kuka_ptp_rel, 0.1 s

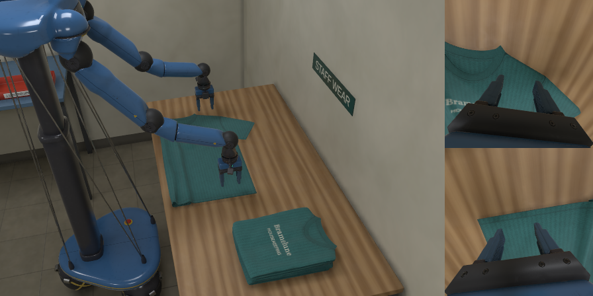R joints 10 32 44 0 -77 -100, 598 -312 75, 0 -1 -100, -100 0 0, 63. L joints 10 33 42 0 -76 -100, 602 302 74, 0 0 -100, 100 -1 0, 62. Torso joints 832. Base. Camera 301 -1732 1389, 15 78 -61, 98 -21 -3

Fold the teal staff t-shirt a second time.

R: PTP_REL {A1 -0.06, A2 0.32, A3 -0.73, A4 -0.01, A5 0.38, A6 0.07}
L: PTP_REL {A1 -0.03, A2 0.47, A3 -0.93, A4 -0.03, A5 0.34, A6 0.05}
